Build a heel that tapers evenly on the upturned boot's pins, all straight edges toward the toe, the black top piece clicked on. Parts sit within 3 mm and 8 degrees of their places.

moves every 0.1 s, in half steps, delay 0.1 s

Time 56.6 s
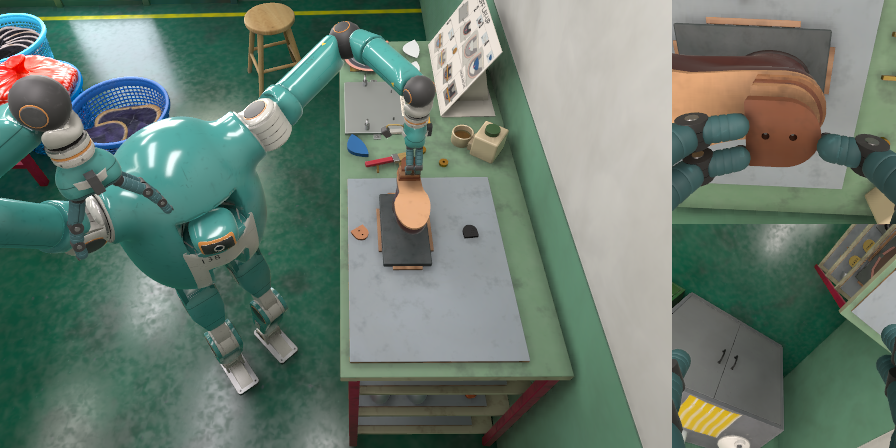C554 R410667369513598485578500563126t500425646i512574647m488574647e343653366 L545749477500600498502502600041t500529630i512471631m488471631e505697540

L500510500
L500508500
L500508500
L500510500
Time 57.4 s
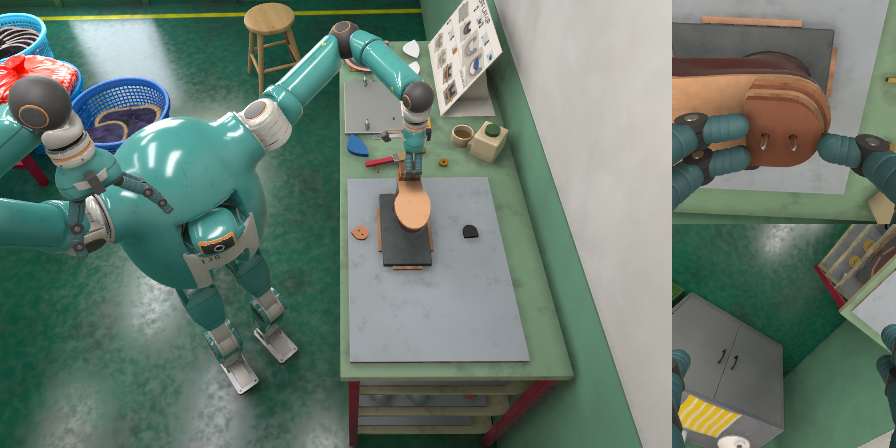C554 R410667369513598485578500563126t500425646i512574647m488574647e343653366 L545753477500600498502502600041t500529630i512471631m488471631e504697540

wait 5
Lt500493497i500506498m500506498
Lt500499500i500501500m500501500
Lt500501500i500499500m500499500
Lt500503500i500497500m500497500
Lt500504500i500496501m500496500
Li500498500m500497500
Lm500499500
hold
L500488500
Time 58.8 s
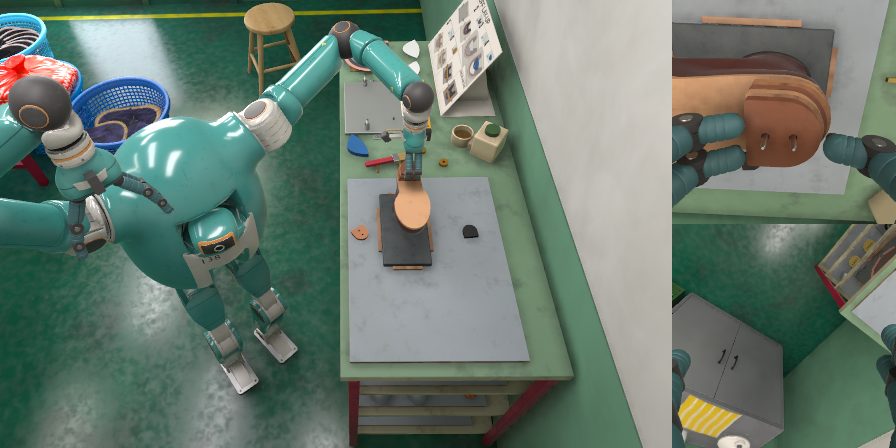C554 R410667369513598485578500563126t500425646i512574647m488574647e343653366 L545753477500600498502502600048t500533630i512468631m488468631e504697540

L500462500
L500444500
L500444500
L500460500
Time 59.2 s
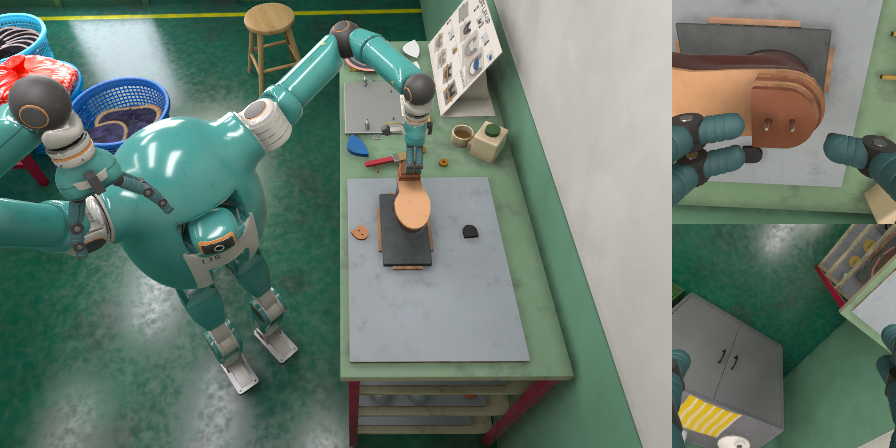C554 R410667369513598485578500563126t500425646i512574647m488574647e343653366 L545744478500600498502502600048t500533630i512468631m488468631e505697540

L501482499
hold
L500500500
hold
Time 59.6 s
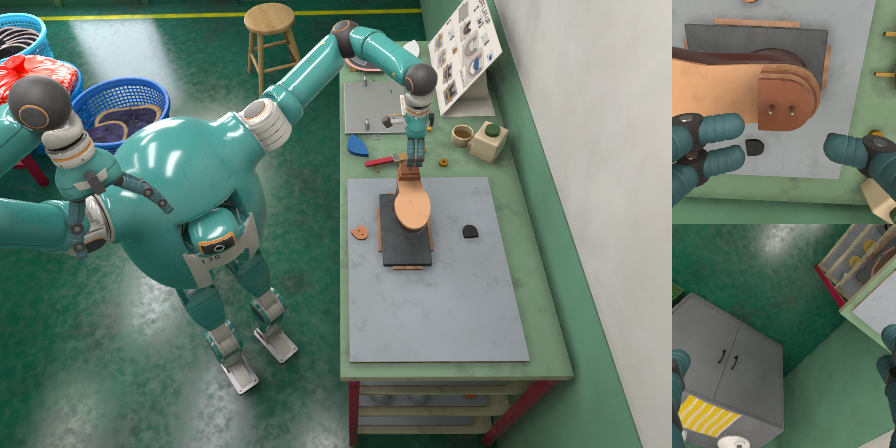C554 R410667369512598485578500563126t500425646i512574647m488574647e343653366 L546740477500600498502502600048t500533630i512468631m488468631e505696539

B500500504
B500500516
L500500500 B500500534
B500500549
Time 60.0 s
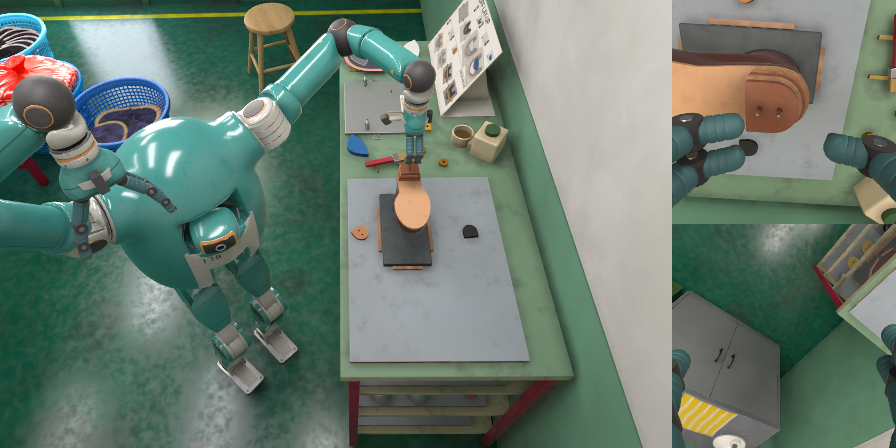C554 R412667369513598486575500566126t500425646i512574647m488574647e345653365 L544740482500600498499502600048t500533630i512468631m488468631e504696541

B500500558
B500500559
B500500553
B500500540
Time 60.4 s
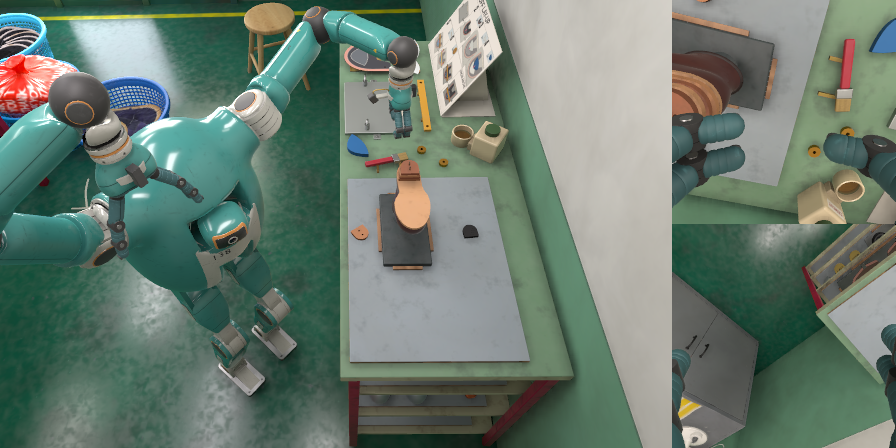C554 R425667372515598488563500578126t500425646i512574647m488574647e359653357 L536740506500600498482502598048t500533630i512468631m488468631e487696556

B500500522
hold
hold
hold
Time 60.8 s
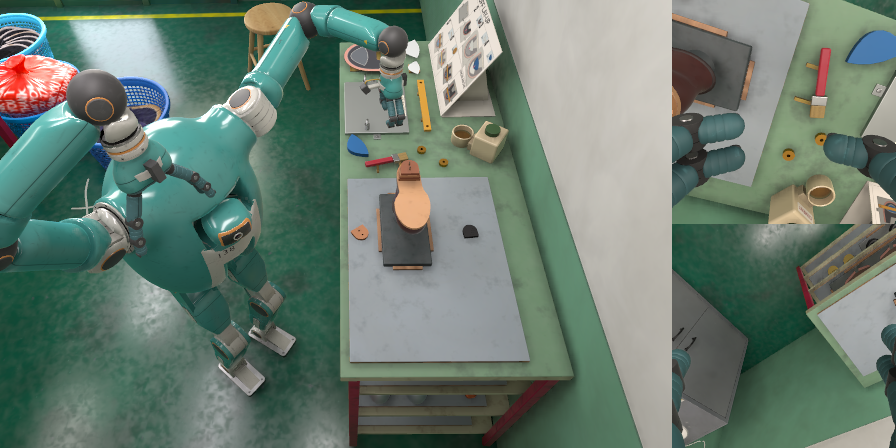C554 R430667373516598489559500581126t500425646i512574647m488574647e367653353 L533740513501600498476502597048t500533630i512468631m488468631e478696563

hold
hold
L493500487500512500500t500497500i500502500m500503500
L483500472500528500500i500503499m500502499
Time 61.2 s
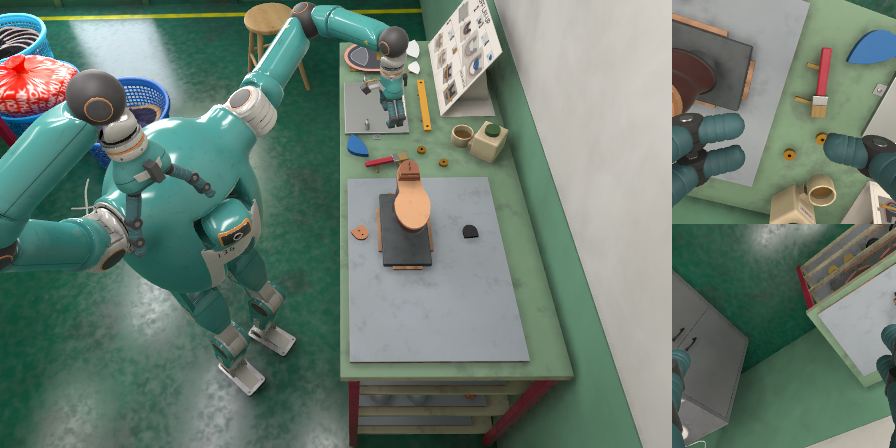C554 R430667373516598489559500581126t500425646i512574647m488574647e366653353 L533740513500600498478502597048t500533630i512468631m488468631e478696562

L472506455500546500500i500502500m500502500
L465514442500562500500t500496498i500504499m500504499
L461524438501568501500t500500499i500500501m500501500
L461532438500568500500i500499500
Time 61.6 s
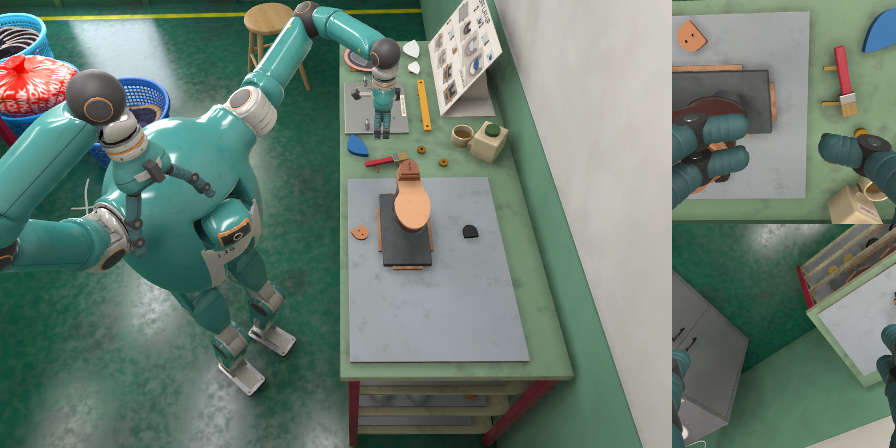C554 R430667373516598489559500581126t500425646i512574647m488574647e366653353 L525743500500600498522502597040t500529629i512472630m488472630e482695560

L464538440500568500500
L465540442500568500500
L468544442500568500500
L471548445499568501500
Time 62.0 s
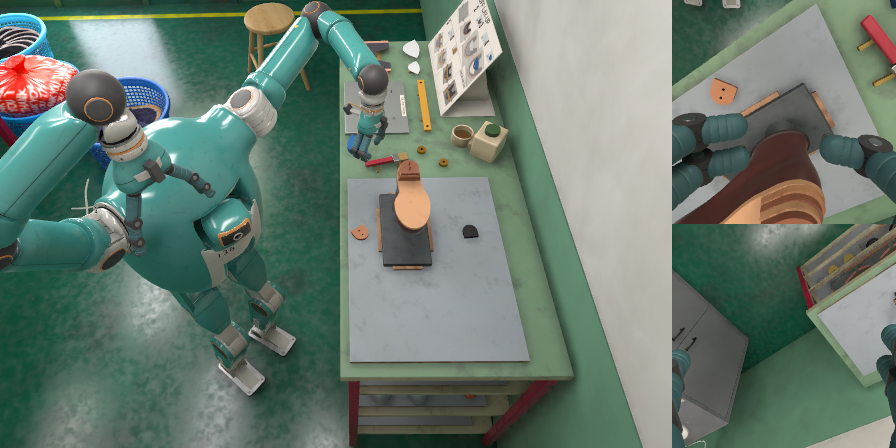C554 R430667373516598489559500581126t500425646i512574647m488574647e366653353 L519751489499600499563501578043t500531629i512470630m488471630e486693557

L472552446499568501500
L473554450500568500500
L476556450500568500500
L479560450500570500500e547494451
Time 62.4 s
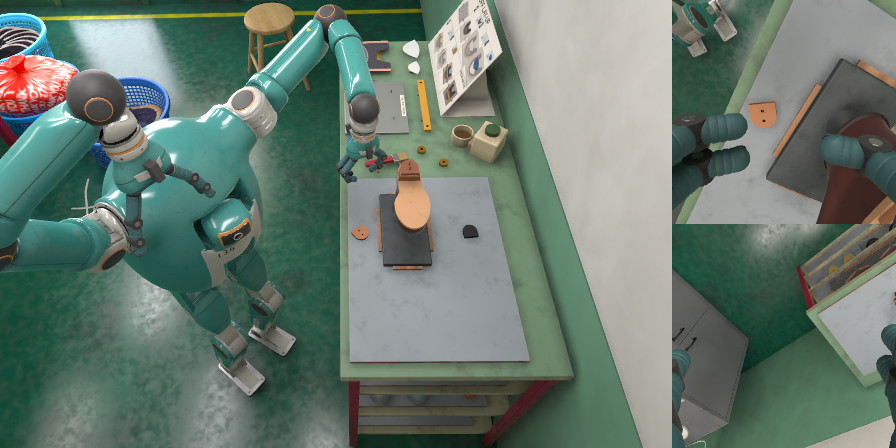C554 R430667373516598489559500581126t500425646i512574647m488574647e366653353 L512764476498600500595502530043t500531629i512470630m488471630e498691548

L483562455500570500500
L486562457500568500500
L490568462500568500500
L496570465499568499500
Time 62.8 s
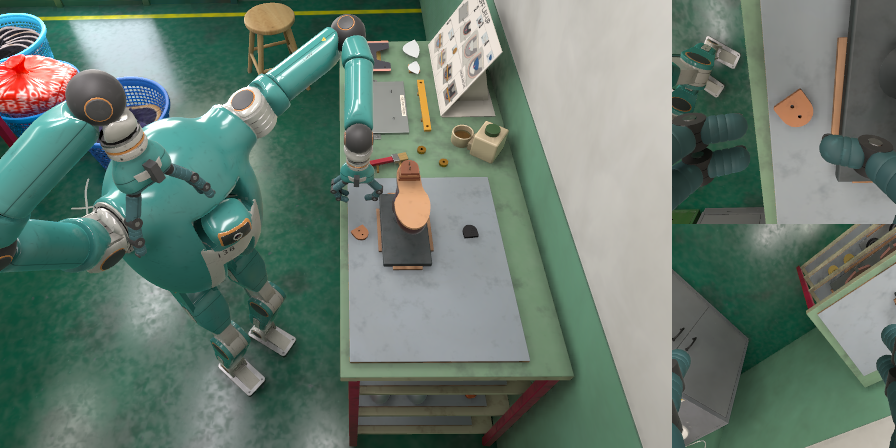C554 R430667373516598489559500581126t500425646i512574647m488574647e366652353 L509778467498600501597502477043t500531629i512470630m488471630e509692535

L503572469500568500500e540518446
L507572473500568500500e536520445
L514572480499566499500e529526455
L520566486499562499500
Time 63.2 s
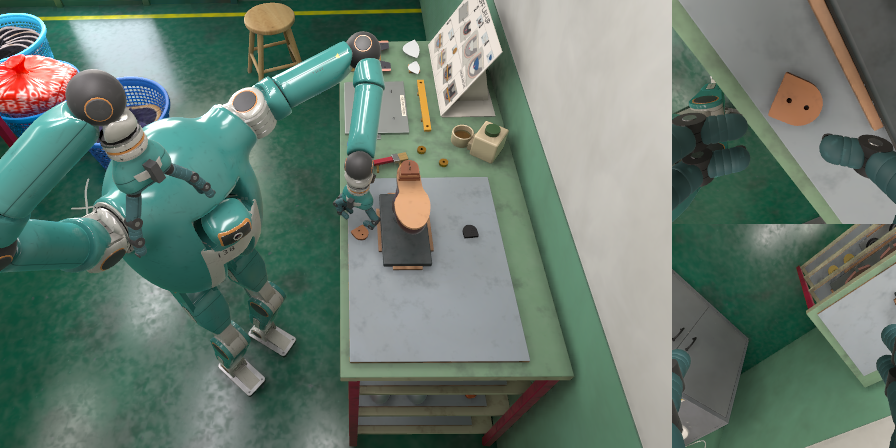C554 R430667373516598489559500581126t500425646i512574647m488574647e366652353 L511794461499600502574502432043t500531629i512470630m488471630e517697523

L518548493500546500500
L511528497500528500500
L506512500499514499500
hold
